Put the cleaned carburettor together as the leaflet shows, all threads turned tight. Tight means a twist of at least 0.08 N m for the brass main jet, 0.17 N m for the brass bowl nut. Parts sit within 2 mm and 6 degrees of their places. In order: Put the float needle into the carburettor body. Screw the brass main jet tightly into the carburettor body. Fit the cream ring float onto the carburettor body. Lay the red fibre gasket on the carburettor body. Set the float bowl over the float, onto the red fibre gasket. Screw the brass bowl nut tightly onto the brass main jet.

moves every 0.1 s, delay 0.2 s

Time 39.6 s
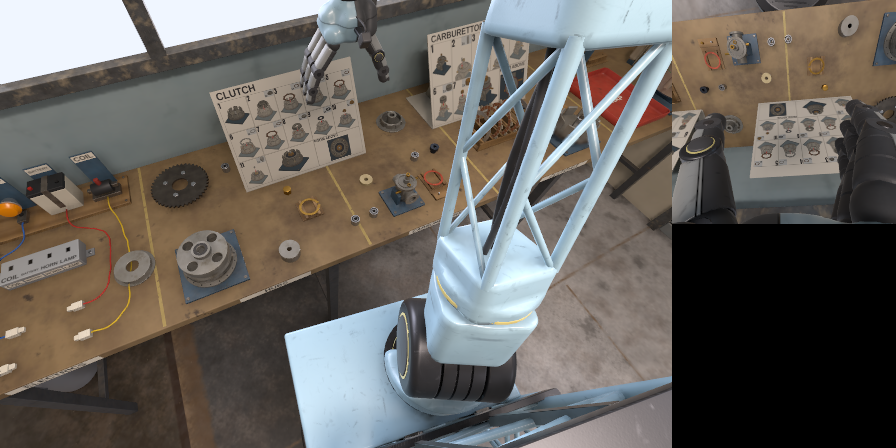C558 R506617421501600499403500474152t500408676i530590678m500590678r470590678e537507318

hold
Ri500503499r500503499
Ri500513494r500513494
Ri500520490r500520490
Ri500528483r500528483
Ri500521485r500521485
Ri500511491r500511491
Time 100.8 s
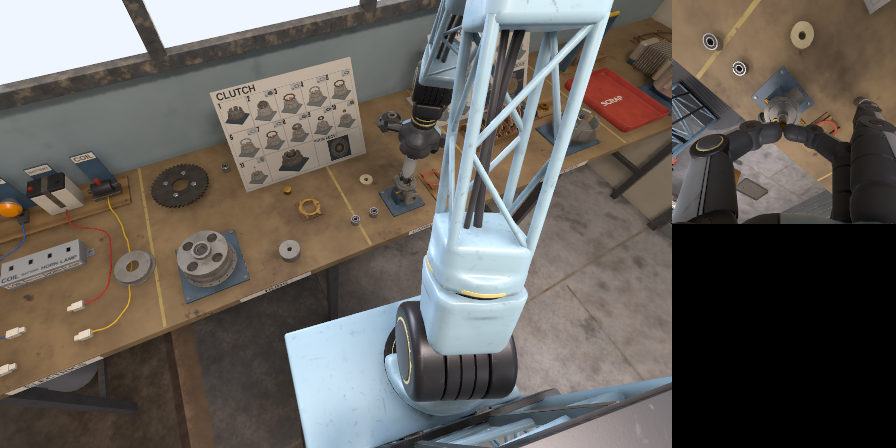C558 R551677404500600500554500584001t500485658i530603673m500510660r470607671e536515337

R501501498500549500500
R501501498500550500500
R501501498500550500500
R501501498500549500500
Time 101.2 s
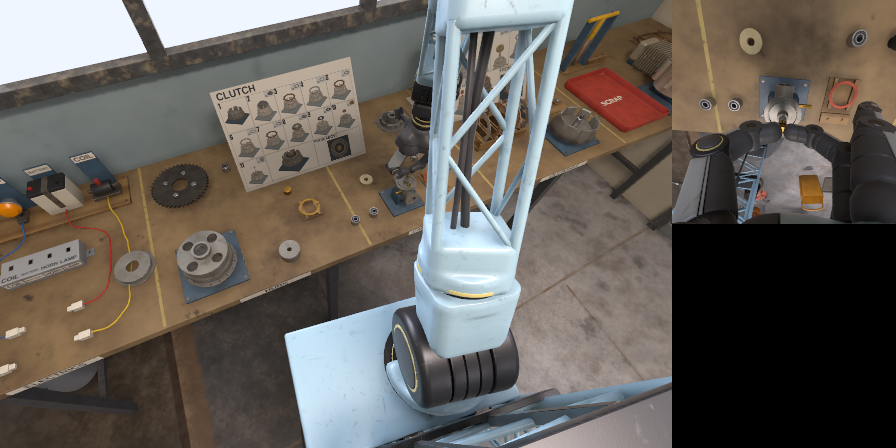C558 R551677404500600500597500524001t500485658i530603673m500509660r470607671e528516338

R500501498500549500500
R500501498500549500500
R500501498499550500500
R500501498499546500500e482505503
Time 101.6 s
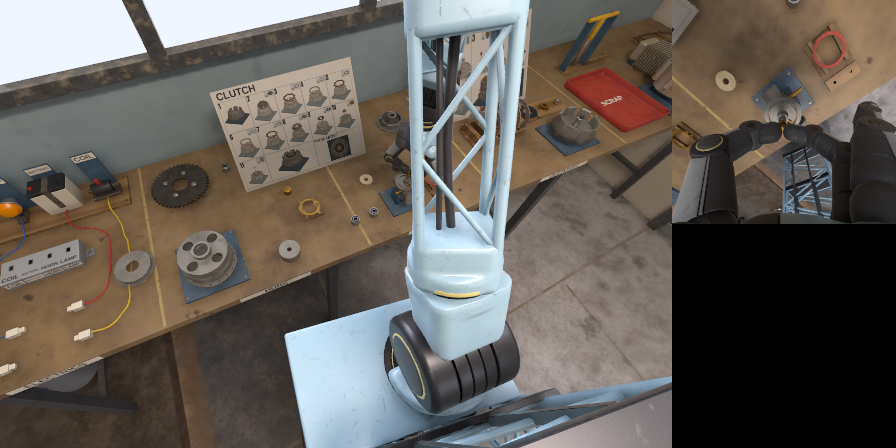C558 R551677404500600500592500460001t500485658i530603673m500509660r470607671e522517338

R500501499500528500500
R500501499500510500500
hold
hold
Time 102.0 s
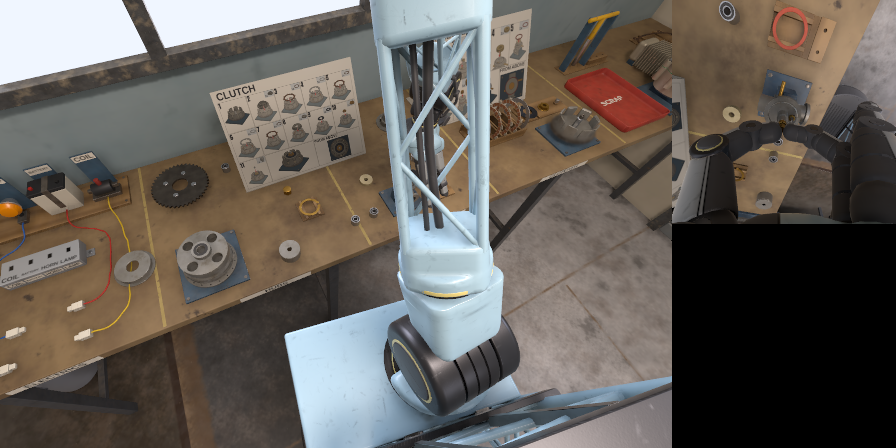C558 R551678404500600500558500418001t500485658i530603673m500509660r470607671e514519340

R500500500500500500500
hold
hold
hold
R500500499500499500500i500505497m500494497r500501500
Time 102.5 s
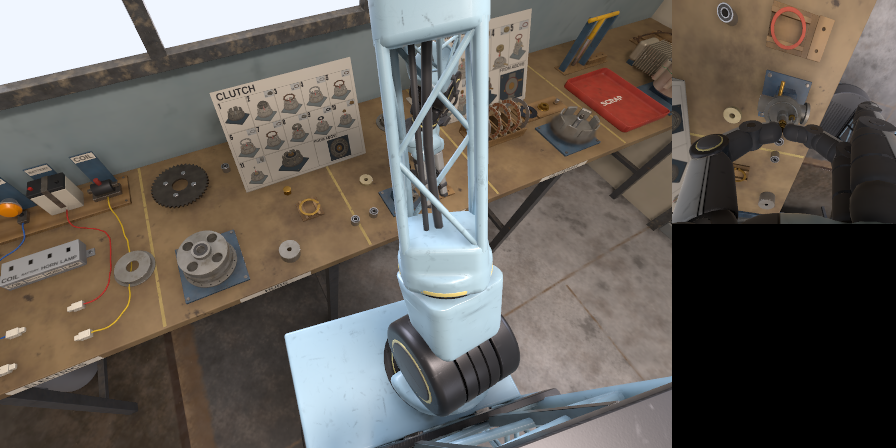C558 R551678403500600500557500418001t500485658i530603673m500509660r470607671e514519340

R500501499500498500500t500502499i500502499m500498499
R500501499500496500500t500499500i500499500m500501500
R500501499500491500500i500498501r500500501
R500501499500476500500t500499500r500498502
R500500500500459500500t500498500i500497502m500502500r500499501
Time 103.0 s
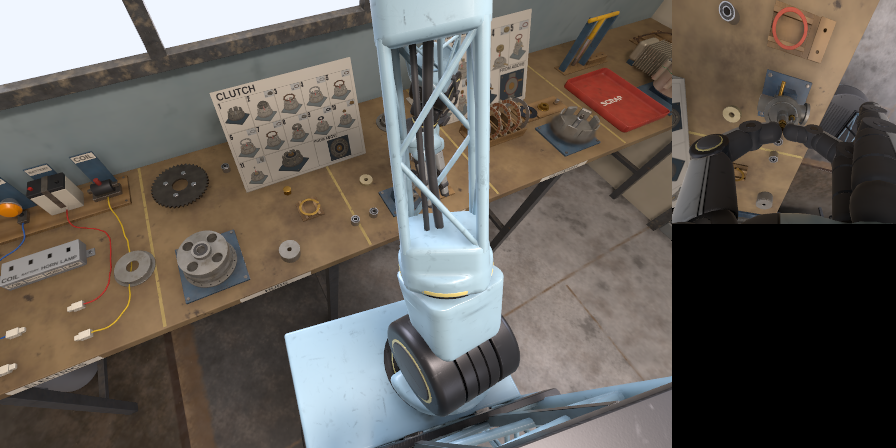C558 R551678403500600500561500421001t500485658i530603673m500509660r470608670e515519339

R501500501500451500500t500497500i500501500m500504500r500502499
R501500501500450500500t500495500i500508495m500507500r500507495
R500500501500451500500i500515490r500511492
R500499501500451500500t500499500i500511492
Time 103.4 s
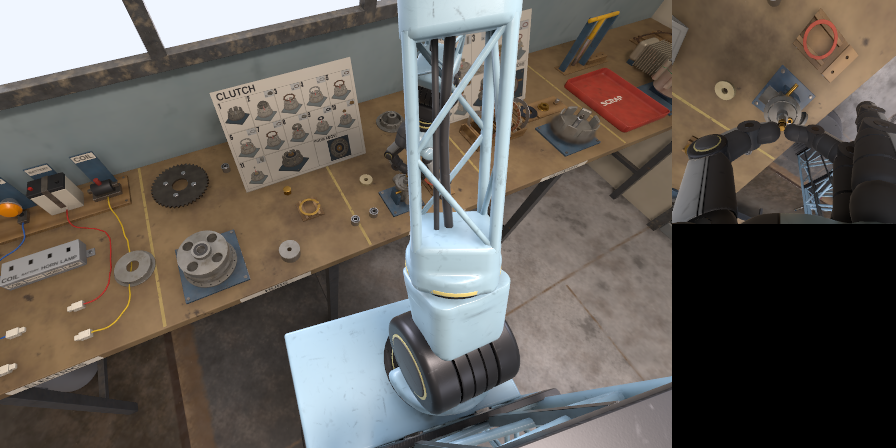C558 R551678403500600500592500461005t500483658i530602674m500511660r470608671e522517339

R500499501500450500500t500501500i500513490r500506495
R500500501500450500500i500510492r500505495
R499500501500451500500r500507494
R499500501500451500500i500505495r500508494
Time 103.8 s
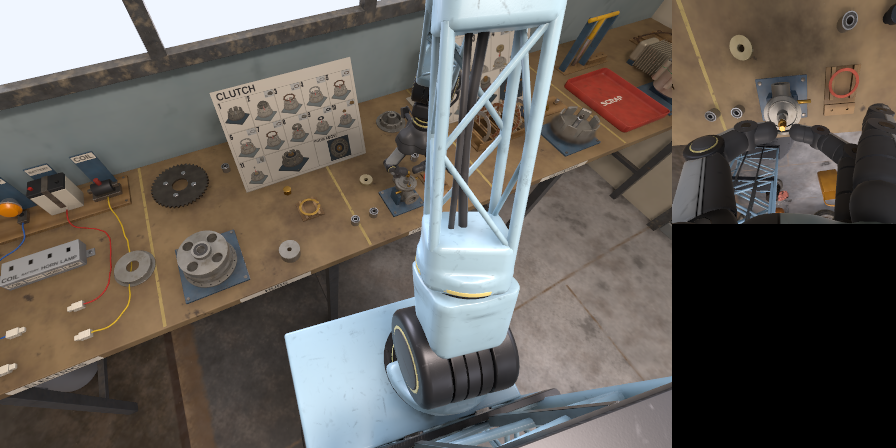C558 R551678404500600500590500543013t500480658i530616664m500517660r470617664e532516338

R500500501501450500500i500504497
R500500500501450500500i500504497
R499499500500451500500
R498499500500451500500
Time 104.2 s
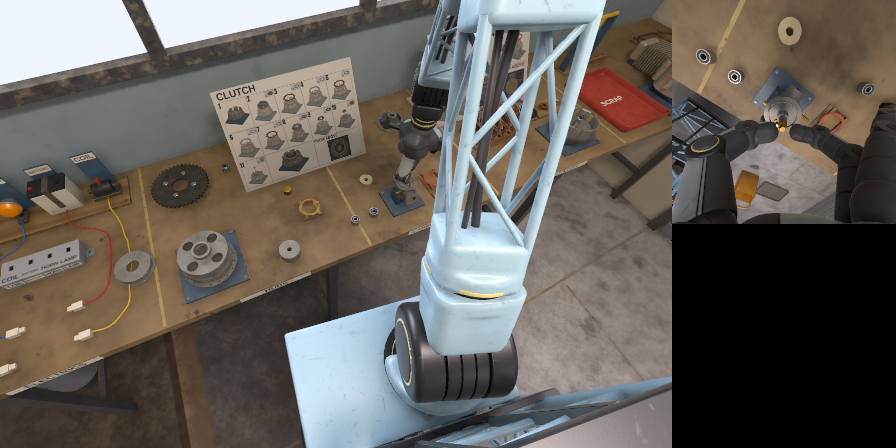C558 R551678404500600500545500589013t500481658i530621660m500517660r470624657e538515337

R499500500500451500500
R500500499500451500500r500502498
R500500499500451500500
R499500499500450500500
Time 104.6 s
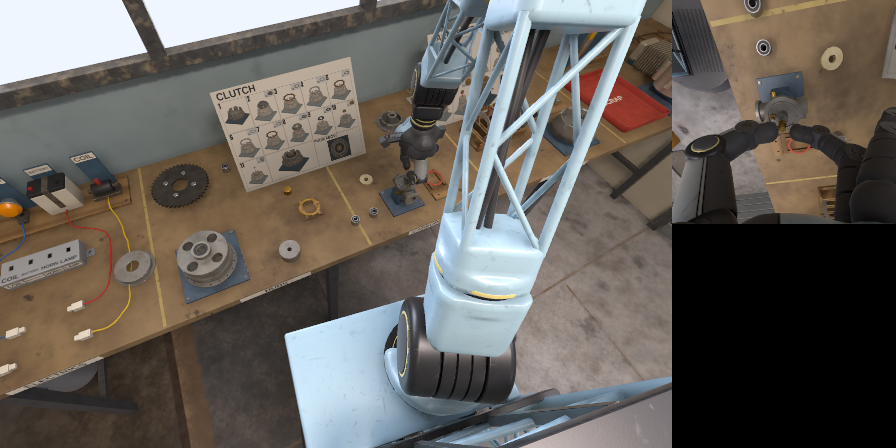C558 R551678404500600500472500596013t500481658i530624658m500517660r470623658e545515336

R499500499500450500500
R500500499500451500500
R500500499500451500500
R500500499500454500500
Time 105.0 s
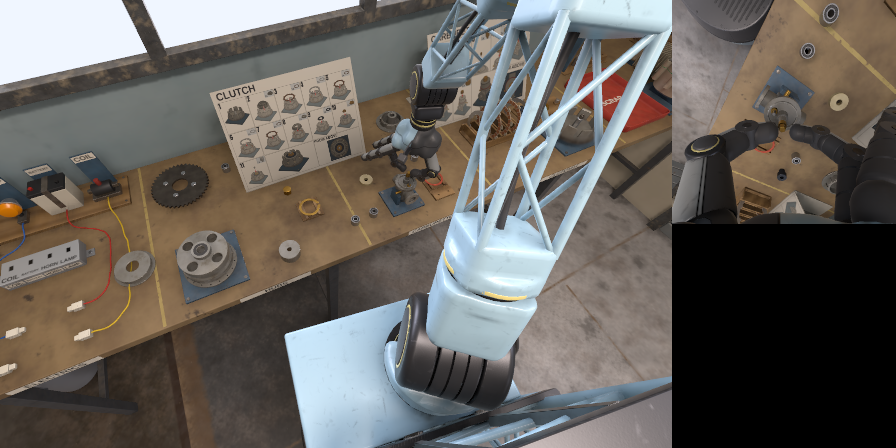C558 R550678404500600500414500550013t500481658i530624658m500517660r470623659e553515335

R500500500500472500500
R500500500501490500500
hold
R500500500500501500500
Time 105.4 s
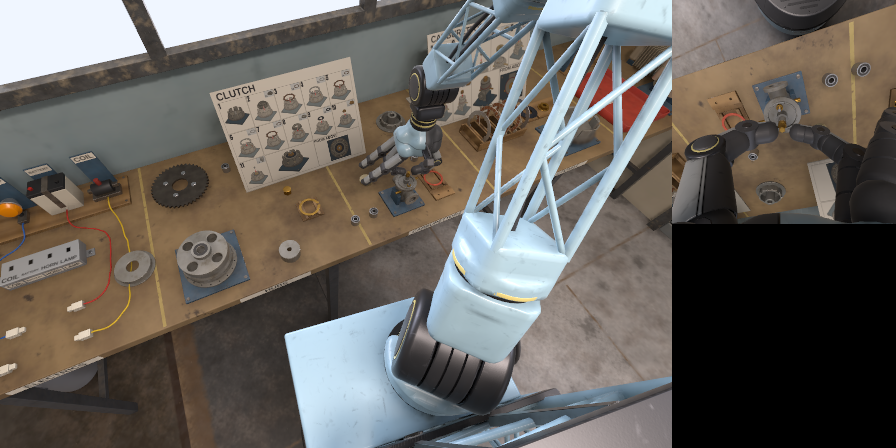C558 R550678404500600500400500491013t500481658i530624658m500517660r470623659e560516335

R500500500
Rt500502500m500498500r500502498
Rt500505500m500495500
hold
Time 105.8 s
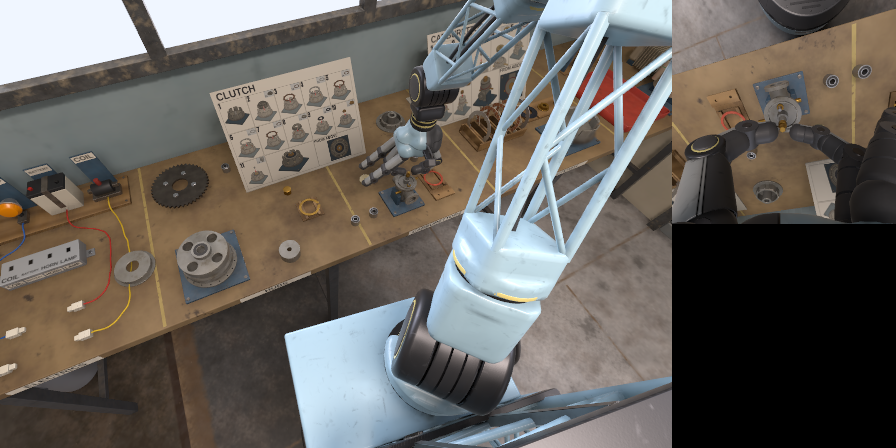C558 R551678404500600500400500490013t500481658i530624658m500517660r470623659e560516335

Rt500504500m500495500
Rt500504500m500495500
Rt500499500m500495500
R500500500500501500500t500500499m500499499
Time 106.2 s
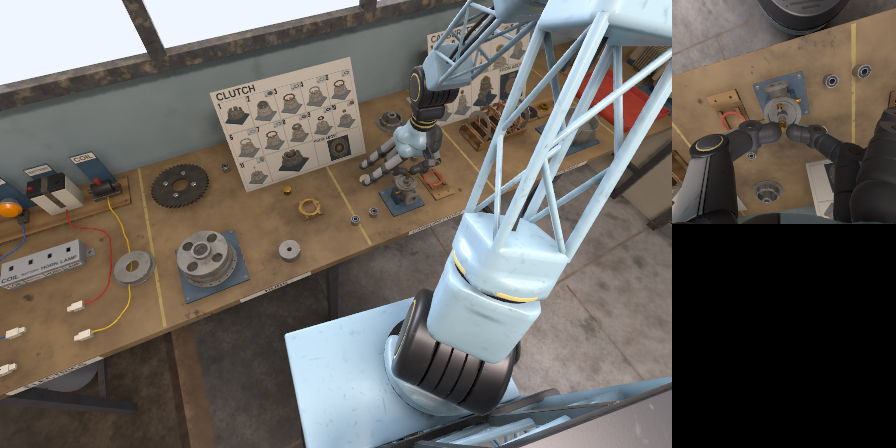C558 R551678404500600500400500490004t500485658i530624658m500512660r470622659e560516335

R499501500500503500500t500502498i500499501m500498498r500501499
R500501500500508500500i500496503m500497497r500498502
R500500501500524500500t500504498i500494505m500496498r500496503
R500500501500541500500i500493506m500495498r500495504
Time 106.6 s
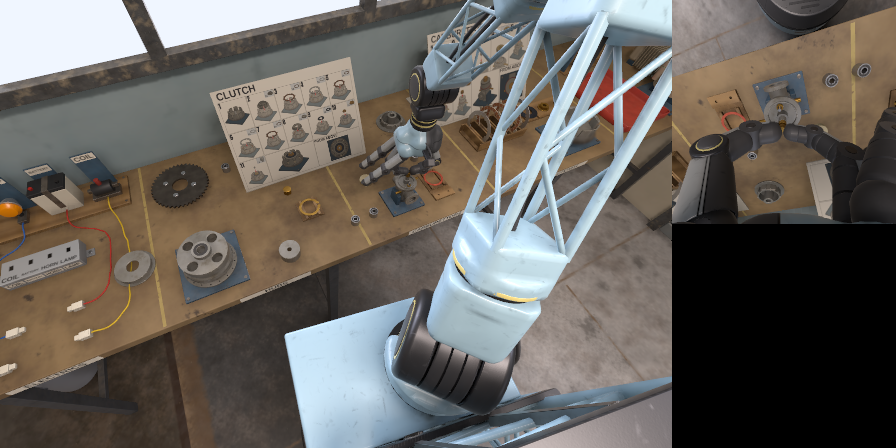C558 R551678404500600500400500492001t500485658i530624658m500509659r470622660e560516335

R500500501500549500500i500492506m500494497r500494504
R500500501500550500500t500505498i500492506m500493497r500496503
R501500501500549500500i500493505r500497502
R501500501500549501500i500492505r500499501
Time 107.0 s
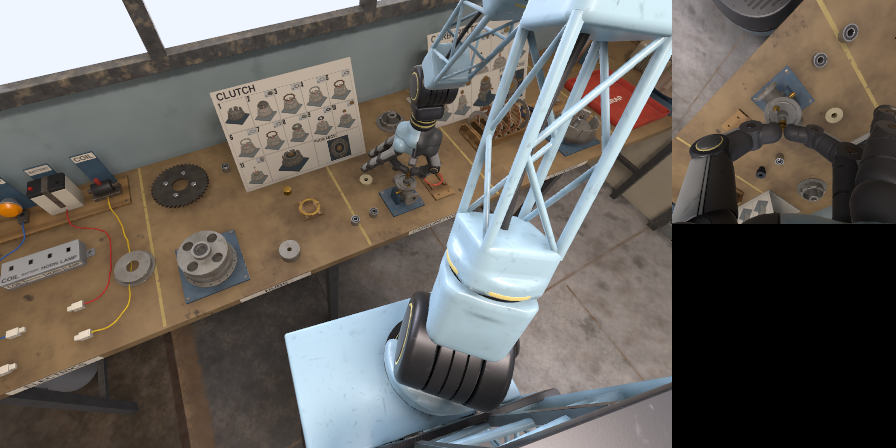C558 R551678404500600500414500552001t500485658i530614666m500510659r470611668e552515336

R501501501500550501500i500493504m500493496
R501501500499550500500i500494504
R501501500499549500500i500494503
R501501500500549500500
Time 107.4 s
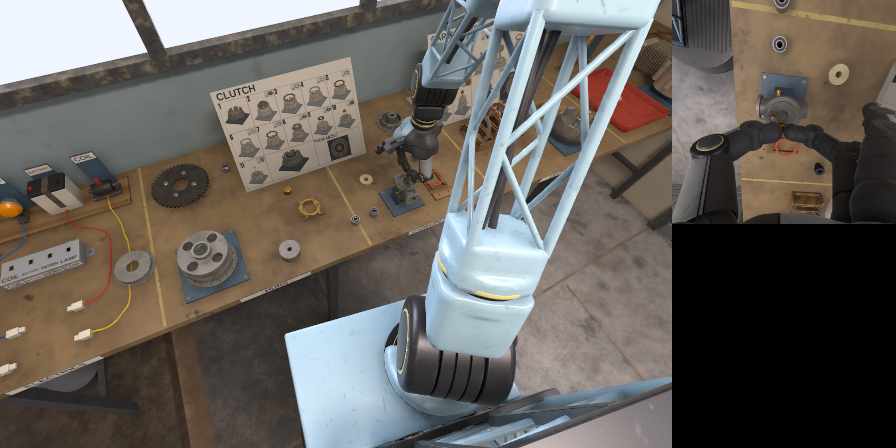C558 R551678404500600500464500593001t500486658i530606671m500510660r470608670e546515336

R502501500500550500500
R502501499500550500500i500496502r500499500
R502501499500549500500
R502501499500549500500i500496502r500498501
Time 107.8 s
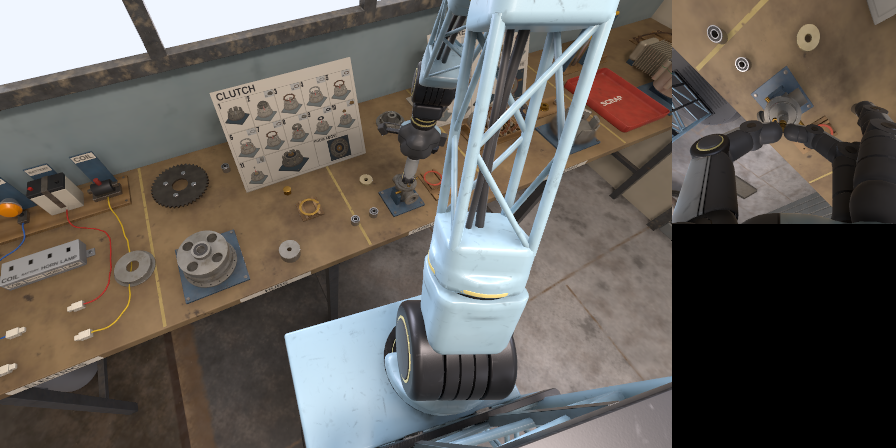C558 R551678404500600500537500593001t500486658i530600674m500510660r470609670e539515337

R501501498500550500500r500495503
R501501498500550500500r500494504
R501501498500549500500
R501501498500549500500
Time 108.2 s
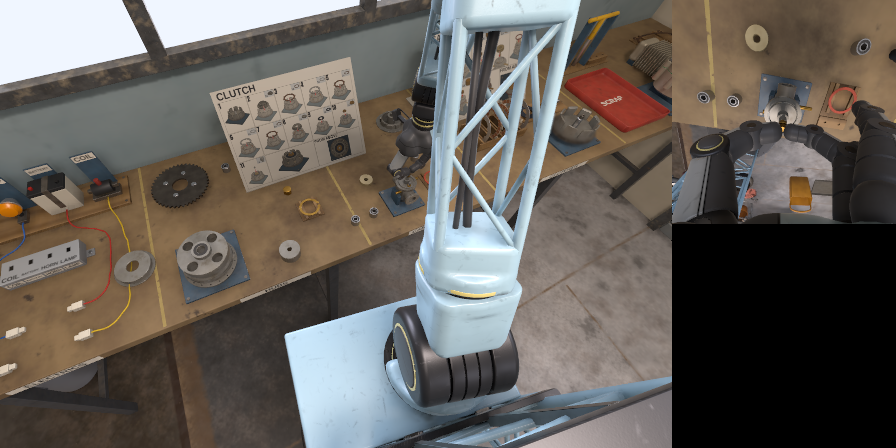C558 R551678404500600500591500542001t500486658i530597676m500510660r470606671e531516338

R501501498499550500500i500498500r500501499
R500501498499550500500
R500501498500549500500
R500501498500546500500t500505497r500498501e483504502
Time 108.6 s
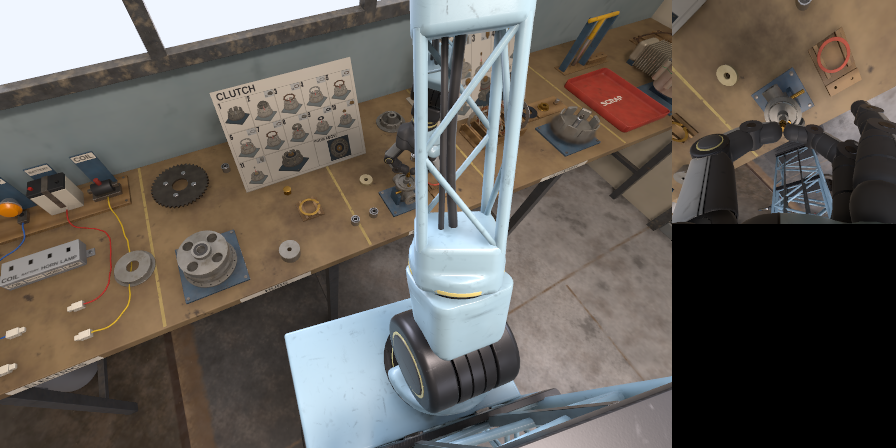C558 R551678404500600500595500469001t500485658i530595676m500509660r470602674e522517339

R500501498500529500500
hold
hold
hold
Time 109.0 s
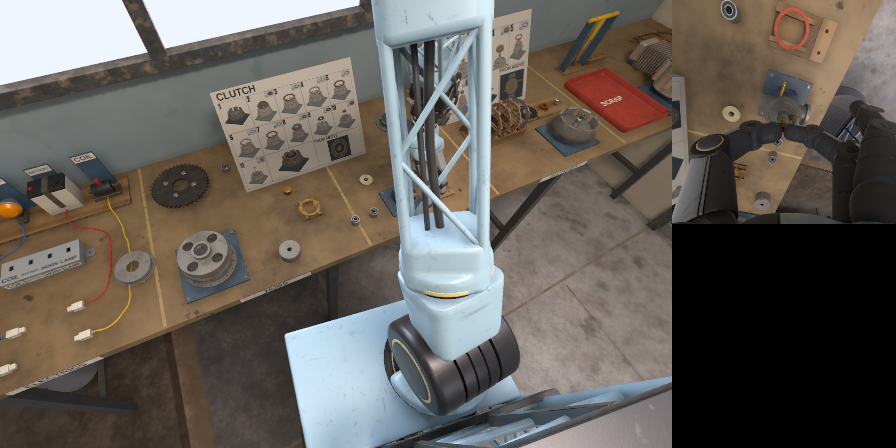C558 R551678403500600501559500419001t500485658i530594676m500509660r470601674e515519339

Rt500503498m500497498
Rt500500501m500499500
Rt500499500m500501500
R500501499499496500500
R500501499499484500500t500498500m500502500
R500501500500470500500t500498500i500502499m500503500r500502499
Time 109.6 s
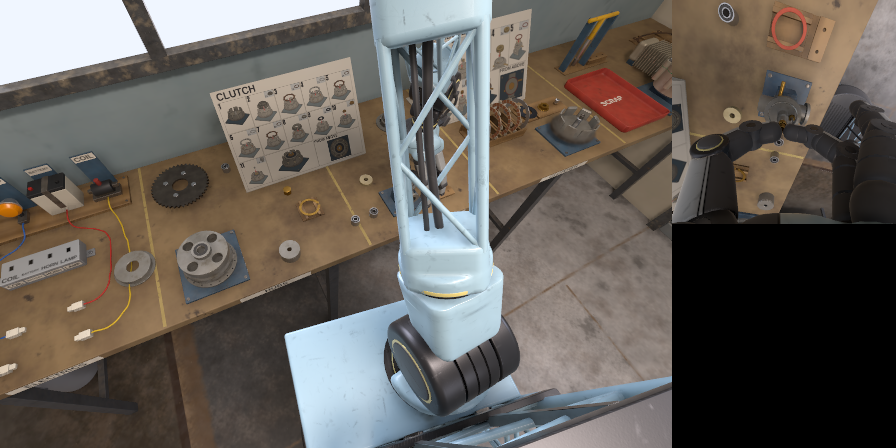C558 R551678403500600500560500420002t500484658i530594676m500510660r470601674e515519340

R501500500500459500500t500494500i500504498m500506500r500503498
R501500501500453500500i500517491r500513492
R500500502500451500500i500520489m500504500r500514491
R500499501500451500500t500500499i500516490r500514490
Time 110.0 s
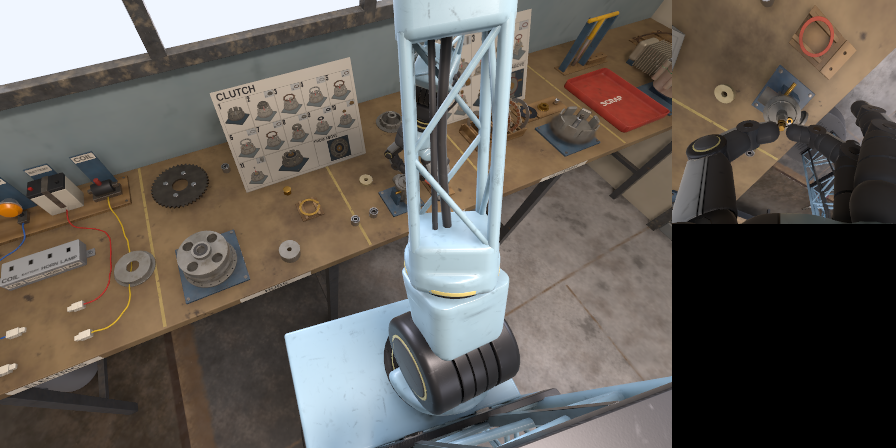C558 R551678403500600500590500456009t500481658i530597675m500514660r470603673e519518339

R500499500500450500500t500502500i500513491r500510492
R500500501500450500500i500510492r500509492
R500500501500451500500i500508494
R499500501500451500500r500504497
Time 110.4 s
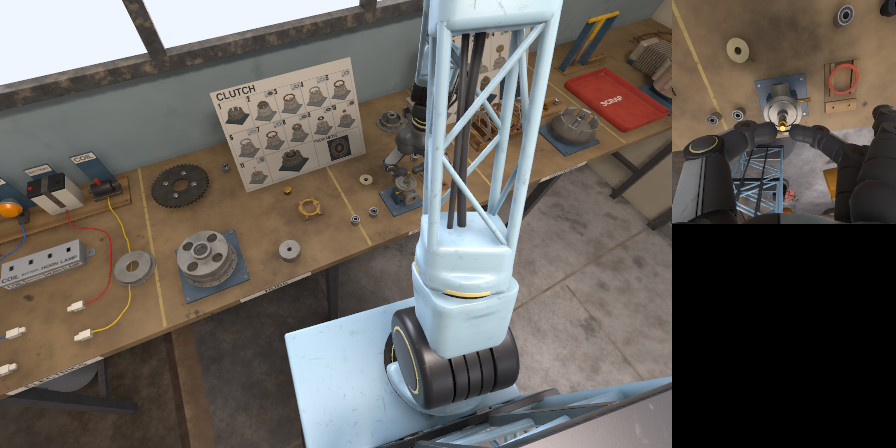C558 R551678404500600500596500529013t500480658i530619662m500516660r470619662e528516338

R499499501500451500500i500502498
R499500501500450500500
R500500500500450500500
R500500500500451500500i500504496
